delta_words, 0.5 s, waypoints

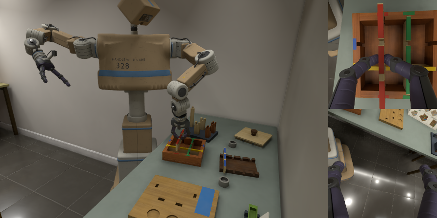R -515 215 991, 61 67 -41, -25 -32 -91, 126, tips 0 -74 146, 0 74 147. L 93 499 978, 7 91 41, 96 4 -26, 2, tips 0 8 144, 0 -10 146. Base. Camera 596, 0 33 94, 100 -1 0

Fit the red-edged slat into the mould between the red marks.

R right 0 tipaway 0 L left 1 down 7 away 1 tipaway 0 close 2t500476486i500539473 B500500500
